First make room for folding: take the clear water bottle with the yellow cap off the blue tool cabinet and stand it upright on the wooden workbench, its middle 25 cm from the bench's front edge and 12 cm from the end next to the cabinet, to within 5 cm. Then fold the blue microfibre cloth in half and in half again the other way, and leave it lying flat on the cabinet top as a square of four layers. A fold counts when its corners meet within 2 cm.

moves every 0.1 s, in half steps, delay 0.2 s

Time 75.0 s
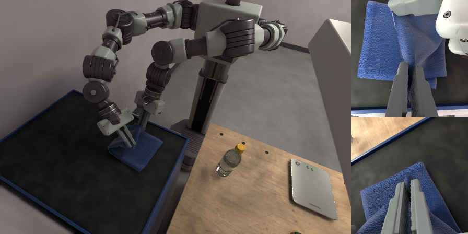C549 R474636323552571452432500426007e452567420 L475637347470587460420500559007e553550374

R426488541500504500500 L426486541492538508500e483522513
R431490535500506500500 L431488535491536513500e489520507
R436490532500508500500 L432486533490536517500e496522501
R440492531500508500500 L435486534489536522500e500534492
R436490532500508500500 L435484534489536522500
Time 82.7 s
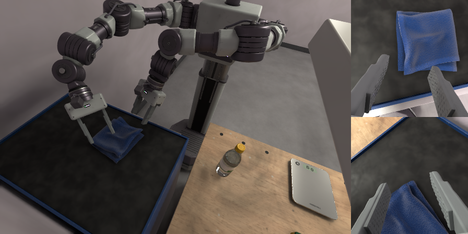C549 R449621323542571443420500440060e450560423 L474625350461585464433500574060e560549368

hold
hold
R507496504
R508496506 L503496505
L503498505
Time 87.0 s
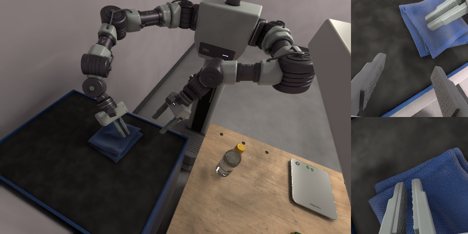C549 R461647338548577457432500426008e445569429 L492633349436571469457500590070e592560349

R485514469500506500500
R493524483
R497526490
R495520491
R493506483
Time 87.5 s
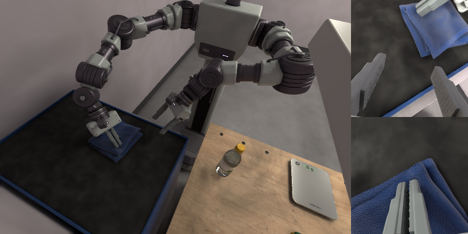C549 R457652330546577456430501429004e453574419 L492633349436571469457500590070e592560349

R492502479
R495498481e558532453
R499496490
L502498501
R503498505
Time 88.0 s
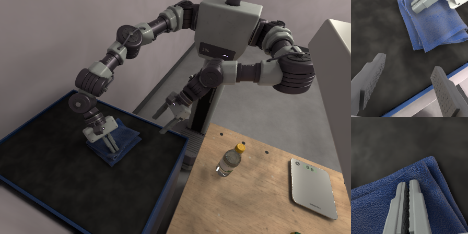C549 R455652324546577456430501429004e462579411 L492633349436571469457500590070e592559349

hold
hold
hold
R507480502499500502500 L485510492503490497487
R506466500497498503508 L466522482506478492474
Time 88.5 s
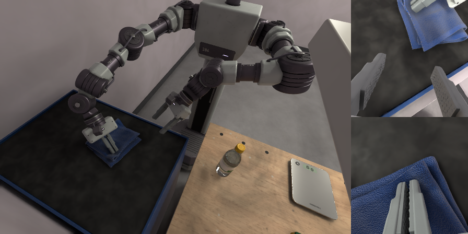C549 R454653324546577455430501429004e462579411 L492633349436571469457500590070e592560349

R501468496489496511500 L455530479508472490500
R498484494483494521516 L455530479506472490467
R500486492478492527500 L457528480506472492500
R503488487477492529511 L460526482506472492471
R504488484477492529500 L461526479508472492500
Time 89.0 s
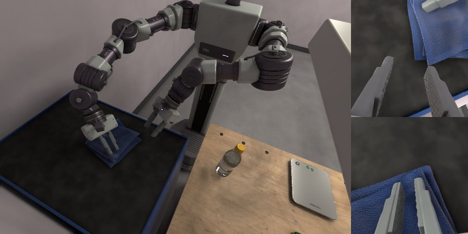C549 R454647322538577449434484427020e455572417 L481641343450577461438499579038e574563356

R504490484478492527500 L461528479508472492480
R504492491 L466530482506476492500
R503496497495498505500 L474532488503482495496
L484534494501490498500
L493534496
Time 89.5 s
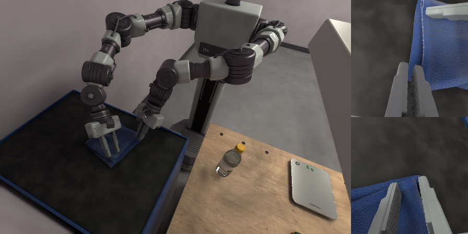C549 R454646319528575440442463427028e450571422 L471649339464583457423500563004e555569369

R505496503 L499530498
L502520499
L505510503
hold
hold
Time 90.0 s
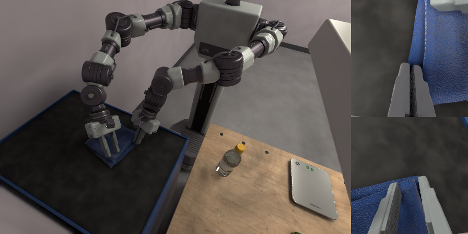C549 R454646319528575440442463427028e450571422 L470655338465583456422500562004e552574372

hold
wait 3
R502498499
hold
R502500501
hold
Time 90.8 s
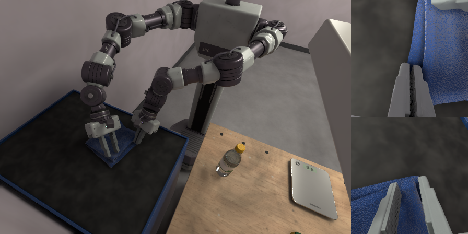C549 R454646318528575440442463427028e451571422 L470655338465583456422500562004e553574371

R503498503
hold
R502504501507500494503
R502516501519500487500
R502522501526500481500
R506516500517500487500 L504500499
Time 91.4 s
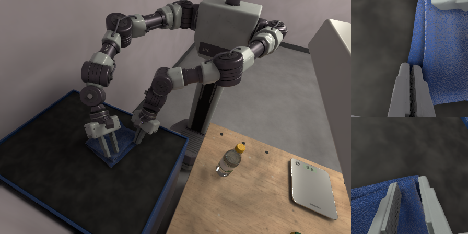C549 R453646319529575441442465427028e451571421 L470655338465583456421500562004e553574371

R507512502507500496490
R506510509
R508506512500502500483
R510502514
R514504513500500500493
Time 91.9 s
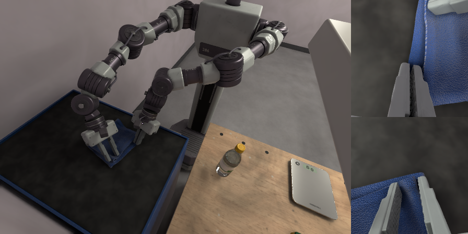C549 R454651318536579451440480423018e462576410 L470656338465583456422500562004e552574372

R513502511500500500494
R513502509500500500495 L504498501
hold
R506498507
R503492503
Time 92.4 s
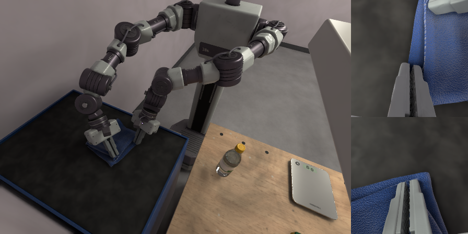C549 R456652320536579450439480423004e459575413 L470656338465583456422500562004e552574372

R501486502500500500490
R499486496
R497490490
R496496486
R496496486
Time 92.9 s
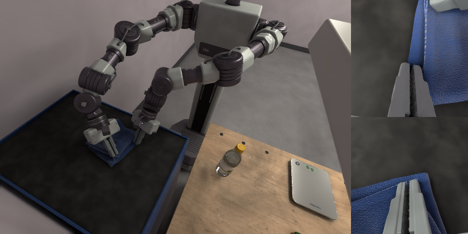C549 R455650319536579450439480423004e460575412 L470656338465583456422500562004e552574372

R500494494
R504496501499500502500
hold
R505496509
hold
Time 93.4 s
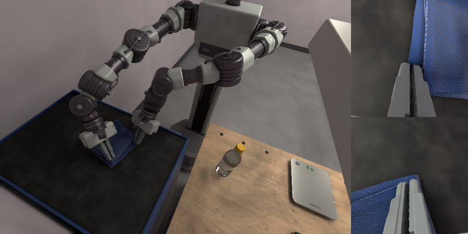C549 R453650316536579450439480423004e468578406 L470656338465583456422500562004e552574372

hold
hold
L506482500
L507466502500500500510
L503464503501500504500
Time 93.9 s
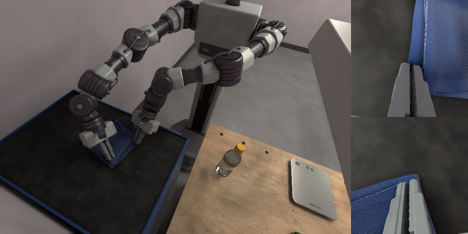C549 R453650316536579450439479423004e467578407 L470656338465583456422500562004e553574371

L498478507503498505520
L493486506506498507500
L490488509506498509518
L492488508506498509500
L494490508506500507500
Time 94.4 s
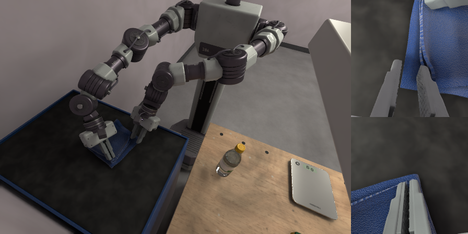C549 R453650316536579450439479423004e467578407 L469649338463583458421495561027e554571370

L497492505503500505500
hold
hold
hold
hold
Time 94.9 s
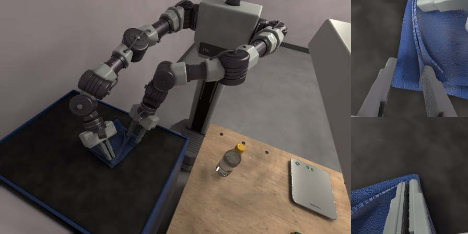C549 R453650316536579450439479423004e467578407 L467648339459582461421490561038e555571369

hold
L514496496500500500497
L522494490500500500495
L524488487
L516484491
L504482501
L494484508
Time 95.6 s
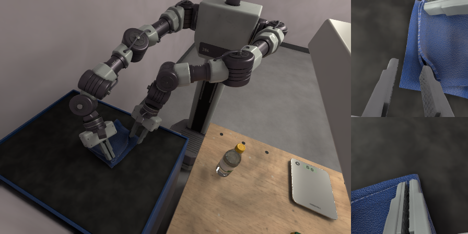C549 R453650316536579450439479423004e467578407 L470646337459582461421490561033e558569366

L485490514
L484496517
L491500513
hold
L504498501
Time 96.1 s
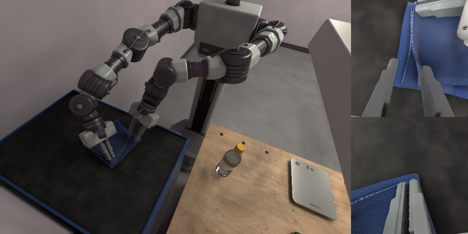C549 R453650316536579450439479423004e467578407 L466645340459582461421490561033e555569369

hold
hold
hold
L515494494e502494493
L527490484
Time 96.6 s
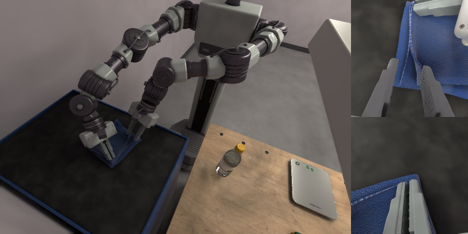C549 R453650316536579450439479423004e467578407 L466645340459582461421490561033e555569369

L530486482
L526484489
L514476498
L505474505
L502480506
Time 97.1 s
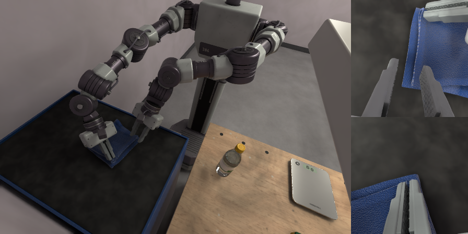C549 R453650316536579450439479423004e467578407 L471641336459582461421490561033e560565365

hold
hold
hold
hold
L503498503
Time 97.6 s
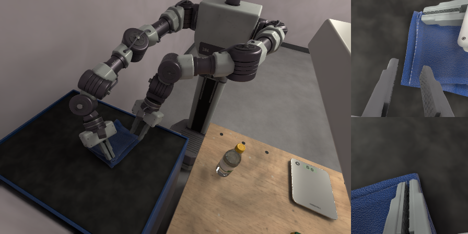C549 R453650316536579450439479423004e467578407 L471639337459582461421490561033e560564365

hold
hold
L505498503
hold
hold
hold
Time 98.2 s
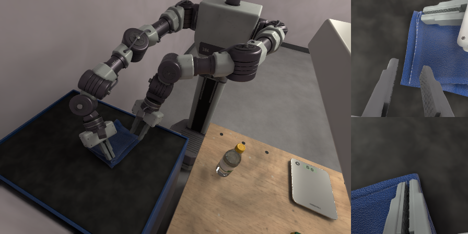C549 R453650316536579450439479423004e467578407 L471639337459582461421490561033e560564365

R506504509 L520492505495514503509
R506510507500500500510 L537486507488526508518
R505506503 L552482507484534510500
R504494499500500500520 L554482508484536510521
R498486499 L552482509484536509500
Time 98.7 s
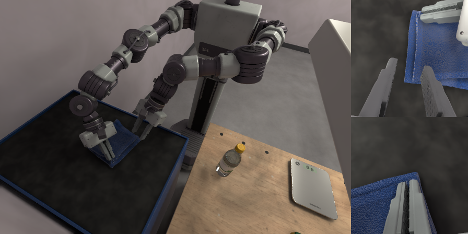C549 R453652316536579450439480423008e469581406 L475638338452579461429491570044e571562358

R499482502 L547484512484534509513
R500468506e490482503 L545486515484534509500
R505456509e471448508 L543484513484532510500
R514456523498502501500e451430526 L531488508489522507500
R529472540e434438547
